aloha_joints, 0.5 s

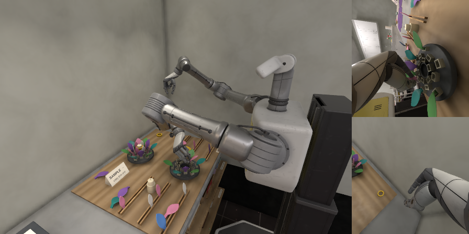R joints 69 60 -27 93 71 -94 23, 723 -341 329, -1 -1 -100, 96 27 -1, 10, tips 16 32 134, 17 68 135, 7 48 80, -11 44 71. L joints 104 19 -116 81 -46 106 -41, 408 31 81, -72 3 -69, -1 -100 -3, 1, tips 17 -39 134, 17 -63 135, 7 -48 72, -11 -45 64. Torso joints 628. Base. Camera 101 726 641, 44 -81 -38, -88 -47 -3
[1.817, 0.328, -2.031, 1.410, -0.796, 1.854, -0.723, 0.01, 0.017, -0.039, 0.134, 0.017, -0.063, 0.135, 0.007, -0.048, 0.072, -0.011, -0.045, 0.064, 1.203, 1.039, -0.467, 1.621, 1.237, -1.636, 0.400, 0.09, 0.016, 0.032, 0.134, 0.017, 0.068, 0.135, 0.007, 0.048, 0.080, -0.011, 0.044, 0.071, 0.628, 0.000, 0.000, 0.000]

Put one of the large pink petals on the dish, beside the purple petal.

[1.791, 0.306, -2.080, 1.409, -0.751, 1.874, -0.819, 0.00, 0.017, -0.043, 0.132, 0.018, -0.059, 0.134, 0.007, -0.048, 0.072, -0.011, -0.045, 0.064, 1.205, 1.038, -0.467, 1.621, 1.237, -1.637, 0.400, 0.09, 0.016, 0.032, 0.134, 0.016, 0.069, 0.135, 0.007, 0.047, 0.080, -0.011, 0.044, 0.071, 0.628, 0.000, 0.000, 0.000]
